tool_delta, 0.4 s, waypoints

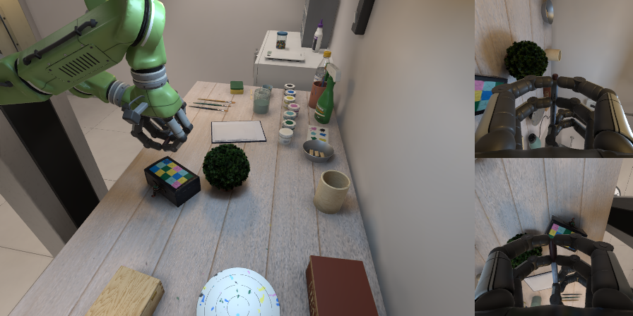R -153 331 449, 1 100 5, -97 0 22, 3, tips 19 -12 129, 18 7 129, -18 9 130, -18 -10 130. L -129 325 542, 92 36 -17, 36 -93 -6, 4, tips 18 11 130, 18 -9 130, -18 -10 130, -18 11 130. Camera 533, 1 63 78, 100 -2 0

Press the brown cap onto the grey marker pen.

R504499500500500500497t500507496i500487491m500485491r500515490 L500500500500500500496t500493495i500514491m500514491r500485491
